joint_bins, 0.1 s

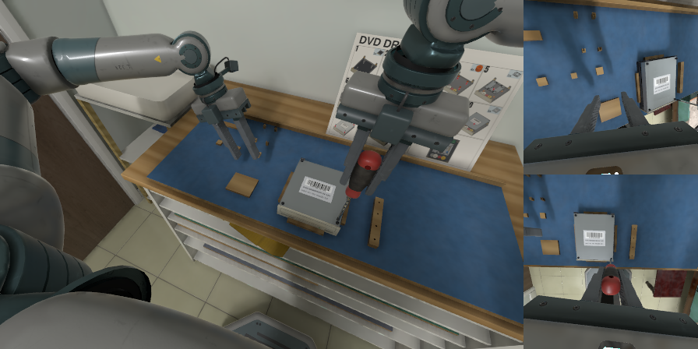R joints 108 21 -82 123 -68 92 -69, 411 -27 204, -1 0 -100, -13 -99 0, 32. L joints 93 63 -91 120 -75 71 54, 506 238 79, -1 -40 -92, -2 -92 40, 50. Torso joints 589. Camera 126 31 509, 59 25 -77, 39 -92 0

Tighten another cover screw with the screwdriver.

123 127 134 128 126 134 87 45 128 128 128 128 128 128 128 100 128
